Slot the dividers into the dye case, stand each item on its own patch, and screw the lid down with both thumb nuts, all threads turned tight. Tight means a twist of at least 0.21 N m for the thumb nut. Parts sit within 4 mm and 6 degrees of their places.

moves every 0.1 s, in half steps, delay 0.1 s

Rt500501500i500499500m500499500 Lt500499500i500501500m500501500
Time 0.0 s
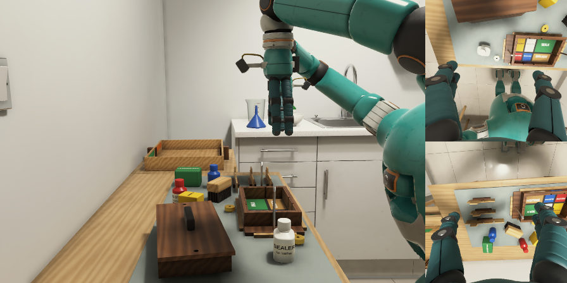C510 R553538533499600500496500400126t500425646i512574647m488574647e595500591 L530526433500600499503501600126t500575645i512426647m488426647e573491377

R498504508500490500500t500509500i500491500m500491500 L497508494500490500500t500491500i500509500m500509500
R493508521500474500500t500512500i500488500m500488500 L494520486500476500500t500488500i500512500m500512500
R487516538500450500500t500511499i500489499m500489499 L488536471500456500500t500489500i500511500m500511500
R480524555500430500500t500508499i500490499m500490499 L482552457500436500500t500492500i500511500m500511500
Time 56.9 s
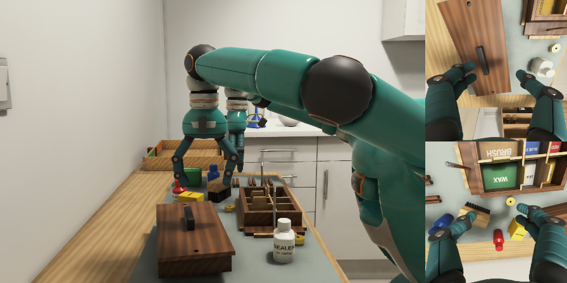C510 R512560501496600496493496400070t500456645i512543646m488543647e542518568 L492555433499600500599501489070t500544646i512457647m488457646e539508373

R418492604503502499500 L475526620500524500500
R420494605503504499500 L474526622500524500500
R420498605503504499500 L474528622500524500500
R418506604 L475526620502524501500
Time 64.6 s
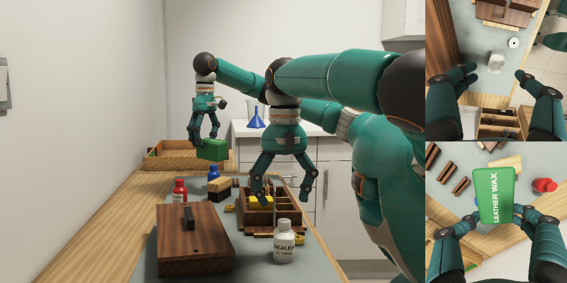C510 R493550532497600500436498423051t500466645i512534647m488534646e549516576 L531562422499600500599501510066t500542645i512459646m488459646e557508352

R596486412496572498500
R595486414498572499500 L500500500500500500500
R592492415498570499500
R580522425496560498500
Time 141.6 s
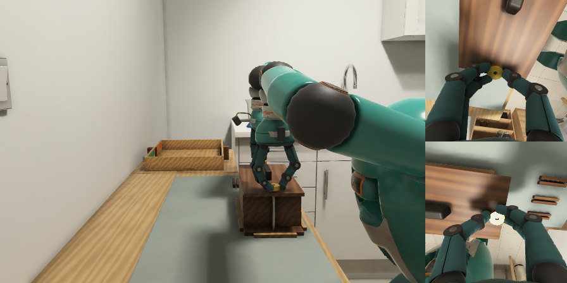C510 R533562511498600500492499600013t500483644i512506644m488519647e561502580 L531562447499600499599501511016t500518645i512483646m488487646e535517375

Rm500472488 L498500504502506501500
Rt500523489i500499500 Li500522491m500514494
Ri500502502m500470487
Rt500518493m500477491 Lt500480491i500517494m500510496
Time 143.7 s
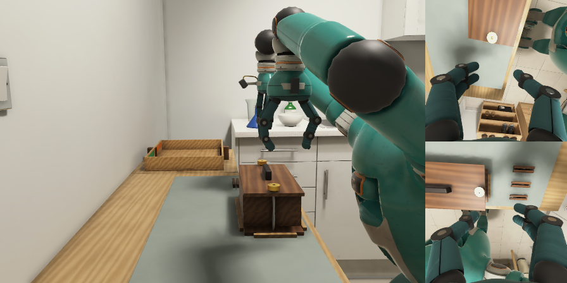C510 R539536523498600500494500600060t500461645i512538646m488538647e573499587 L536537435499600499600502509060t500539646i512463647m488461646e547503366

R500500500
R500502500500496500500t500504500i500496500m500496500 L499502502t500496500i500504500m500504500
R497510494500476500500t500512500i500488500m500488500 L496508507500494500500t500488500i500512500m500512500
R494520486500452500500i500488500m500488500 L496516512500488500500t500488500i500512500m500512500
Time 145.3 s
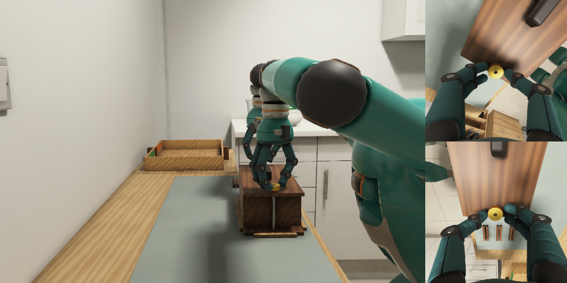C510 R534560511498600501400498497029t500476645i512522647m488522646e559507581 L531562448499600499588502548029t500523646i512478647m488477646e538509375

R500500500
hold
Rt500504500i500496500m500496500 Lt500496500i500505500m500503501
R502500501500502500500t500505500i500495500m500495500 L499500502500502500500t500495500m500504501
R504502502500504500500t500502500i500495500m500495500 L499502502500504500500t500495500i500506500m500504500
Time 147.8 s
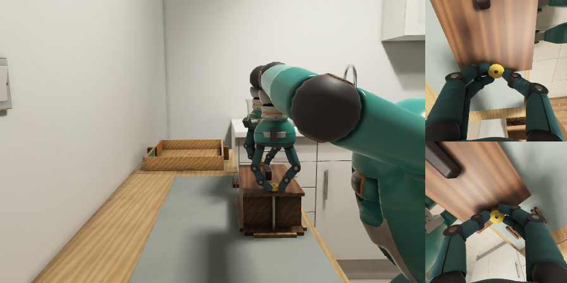C510 R534561511498600501424498565016t500482644i512511645m488518646e559505581 L531563447499600499597501477015t500518645i512483647m488490645e536514374

R503498506498496499500t500498500i500502500m500502500 Lt500502500i500498500m500498500
R503496504t500497500i500503500m500503500 L502496510500498500500t500502500i500497500m500498500
R503494504t500497500i500503500m500504500 L502492505t500503500i500496500m500497500
R502478501t500487500i500517500m500512500 L501476503t500511500i500489500m500485500
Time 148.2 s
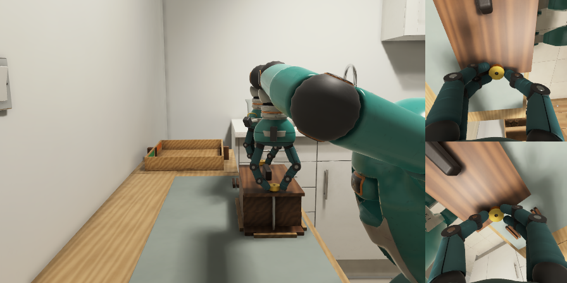C510 R534561511499600500423499564023t500478645i512516646m488521647e560505581 L531562448499600499598501478022t500522646i512480647m488485646e536514375

R501458503t500483501i500525500m500516500 L503458499t500522499i500482500m500476500
R505438512 L507440488t500515499i500485499m500478500
R509426525i500510500m500508500 L509426473t500507499m500488500
R519422542 L516422456e534466470
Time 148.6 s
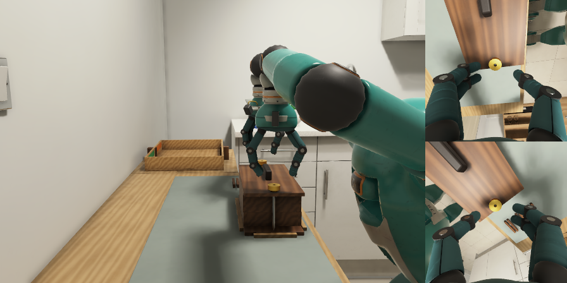C510 R535551513499600500423499564057t500462646i512538646m488535647e562503581 L532552446499600500598501479059t500540645i512464647m488464646e538510375

R524426553 L519426447
R521442547 L516444452
R512464529 L510464469
R504484514 L503484486
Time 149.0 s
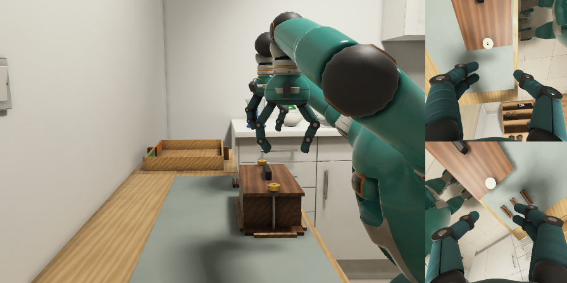C510 R539538522498600500423499564060t500461646i512539646m488537647e570502586 L535539437499600500598501479060t500540645i512462646m488462646e545505368

hold
L502500501
L502500501
hold
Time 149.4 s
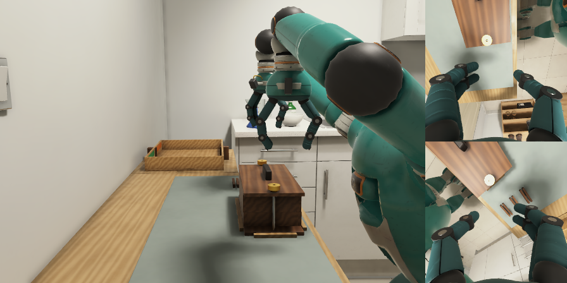C510 R540536524499600500423499563060t500461646i512538646m488537647e571502587 L536537435499600500598501479060t500540645i512462646m488462646e546504367

hold
R500500500
hold
hold
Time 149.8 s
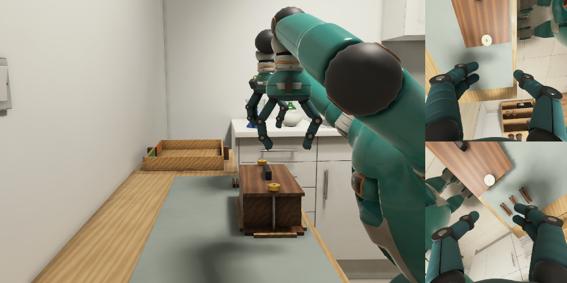C510 R540536524499600500423499563060t500461646i512538646m488537647e571502587 L536537435499600500598501479060t500540645i512462646m488462646e546504367

hold
hold
hold
hold
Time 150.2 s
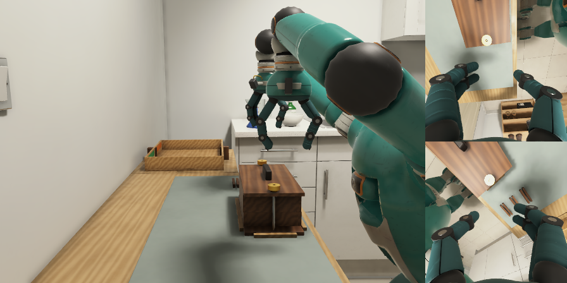C510 R540536524499600500423499563060t500461646i512538646m488537647e571502587 L536537435499600500598501479060t500540645i512462646m488462646e546504367

done
